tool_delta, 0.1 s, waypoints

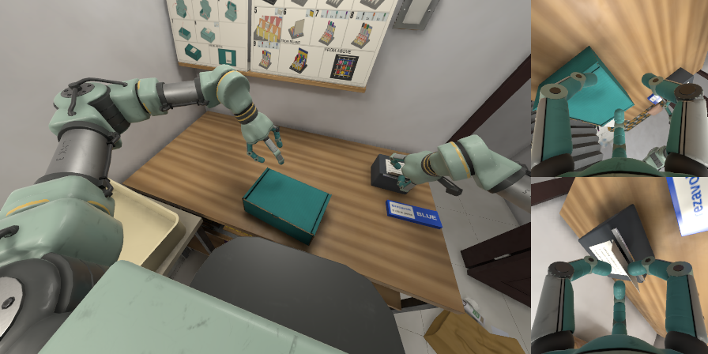R 454 433 401, 22 79 58, -95 31 -6, 26, tips 0 -21 133, 18 11 133, -18 10 133. L 25 385 433, 47 88 0, 45 -24 86, 72, tips 0 44 146, 38 -22 146, -38 -22 147. Base. Head 18 49. Camera 532, 0 75 66, 100 0 0

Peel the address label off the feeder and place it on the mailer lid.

R502501500500501500493t500504500i496498500m503498500 L500500500501501500499t500501501i499500500m500501500 B500500500
